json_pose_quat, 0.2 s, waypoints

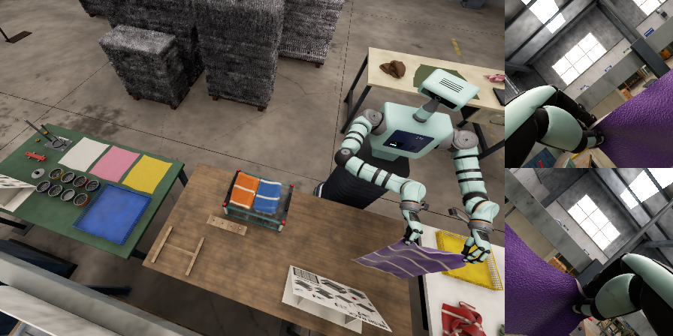R 655 -83 1333, 64 0 -77, 77 0 64, 0, tips 14 31 106, 16 43 106, 3 42 105. L 654 122 1333, 63 -14 -76, -77 -1 -64, 0, tips 14 -32 105, 18 -44 106, 2 -39 105. Base. Camera 999 -609 2125, -51 -14 -85, -29 96 2
{"right": {"position": [0.655, -0.083, 1.333], "rotation": [0.241, 0.663, 0.666, 0.241], "gripper": 0.000, "thumb": [0.014, 0.031, 0.106], "index": [0.016, 0.043, 0.106], "middle": [0.003, 0.042, 0.105]}, "left": {"position": [0.654, 0.122, 1.333], "rotation": [0.193, -0.648, 0.678, -0.288], "gripper": 0.000, "thumb": [0.014, -0.032, 0.105], "index": [0.018, -0.044, 0.106], "middle": [0.002, -0.039, 0.105]}, "base": [0.000, 0.000, 0.000]}

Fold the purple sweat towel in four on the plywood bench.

{"right": {"position": [0.655, -0.082, 1.314], "thumb": [0.015, 0.056, 0.095], "index": [0.016, 0.027, 0.099], "middle": [0.004, 0.035, 0.102]}, "left": {"position": [0.653, 0.122, 1.314], "rotation": [0.194, -0.648, 0.678, -0.289], "thumb": [0.016, -0.055, 0.095], "index": [0.015, -0.026, 0.098], "middle": [0.004, -0.032, 0.101]}}
